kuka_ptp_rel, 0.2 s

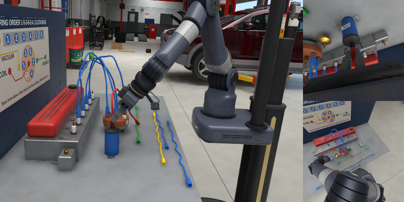R joints -42 39 89 -49 38 88, 522 283 958, 58 -10 -81, 17 99 -1, 14. Torso joints 518. Base. Camera 456 1227 1293, -6 -96 -27, -100 5 6

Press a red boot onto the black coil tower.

PTP_REL {A1 -0.05, A2 0.66, A3 -0.04, A4 -0.62, A5 -0.38, A6 0.82}
GRIP(0.1)
